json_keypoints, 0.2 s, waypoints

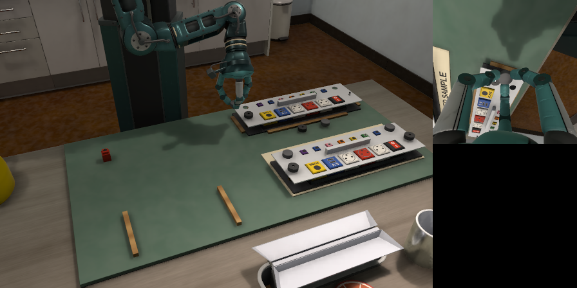R 12 306 855, 2 -1 -100, -95 -30 -1, 21, tips 0 -18 151, 17 10 151, -16 9 151. Base. Camera 1004 403 1457, -79 -12 -61, -15 99 -1
{"arm": {"points": [9.7, 306.7, 975.5, 31.1, 311.8, 855.7, -7.9, 299.4, 855.2], "thumb": [0.0, -18.4, 151.4], "index": [17.1, 9.9, 151.2], "middle": [-15.7, 9.1, 151.3]}, "base": [0.0, 0.0, 0.000]}

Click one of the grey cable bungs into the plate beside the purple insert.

{"arm": {"points": [-41.3, 328.4, 968.4, -28.1, 331.7, 848.4, -52.5, 322.7, 848.3], "thumb": [0.0, -5.3, 145.1], "index": [-0.6, -0.4, 141.0], "middle": [1.9, -1.1, 141.1]}}
